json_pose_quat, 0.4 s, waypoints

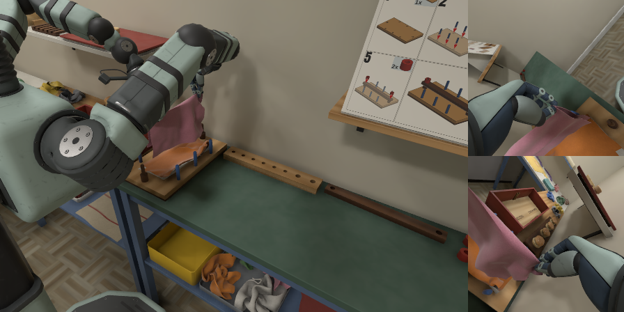R 591 -12 246, 0 0 -100, 0 100 0, 0, tips 13 33 105, 18 42 106, 4 40 106, -11 39 102. L 384 -22 246, -1 0 -100, 0 100 0, 0, tips 14 -35 102, 23 -42 104, 4 -39 105, -11 -38 102. Base. Camera -169 -647 694, 69 44 -58, 55 -84 2
{"right": {"position": [0.591, -0.012, 0.246], "rotation": [0.002, 0.001, 1.000, 0.001], "gripper": 0.000, "thumb": [0.013, 0.033, 0.105], "index": [0.018, 0.042, 0.106], "middle": [0.004, 0.040, 0.106], "ring": [-0.011, 0.039, 0.102]}, "left": {"position": [0.384, -0.022, 0.246], "rotation": [0.004, 0.000, -1.000, 0.001], "gripper": 0.000, "thumb": [0.014, -0.035, 0.102], "index": [0.023, -0.042, 0.104], "middle": [0.004, -0.039, 0.105], "ring": [-0.011, -0.038, 0.102]}, "base": [0.000, 0.000, 0.000]}

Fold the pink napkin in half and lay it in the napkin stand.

{"right": {"position": [0.592, -0.012, 0.246], "thumb": [0.016, 0.063, 0.091], "index": [0.016, 0.025, 0.098], "middle": [0.004, 0.031, 0.101]}, "left": {"position": [0.385, -0.022, 0.245], "thumb": [0.016, -0.052, 0.094], "index": [0.017, -0.032, 0.099], "middle": [0.004, -0.031, 0.101], "ring": [-0.011, -0.039, 0.102]}, "base": [0.006, 0.082, 0.002]}
